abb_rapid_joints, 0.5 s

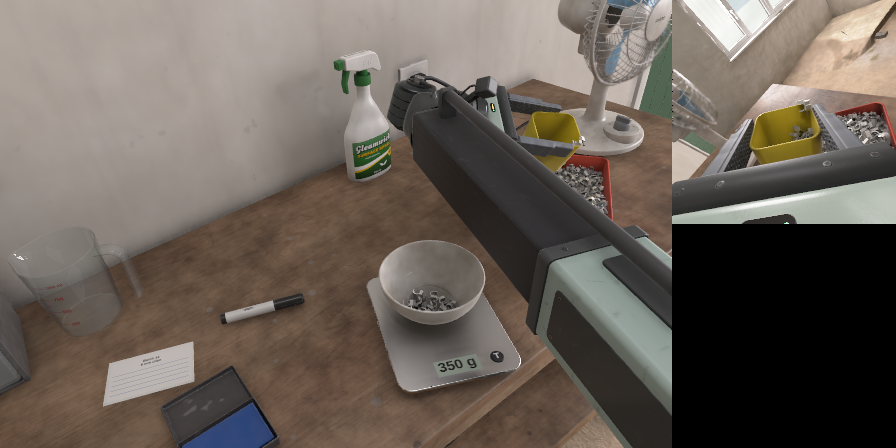R joints 65 292 -72 -99 -64, 162 -802 1049, -91 -26 -31, -13 92 -37, 74. Torso joints 629. Camera 340 -5 1462, 21 -77 -60, -98 -19 -11
MoveAbsJ [64.8,292.5,-71.7,-98.8,-63.9], vmax, fine, tool0;
g_MoveTo 74.0;
Set_torso [628.9];

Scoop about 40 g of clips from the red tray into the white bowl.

MoveAbsJ [62.8,272.8,-73.7,-98.4,-60.7], vmax, fine, tool0;
g_MoveTo 55.3;
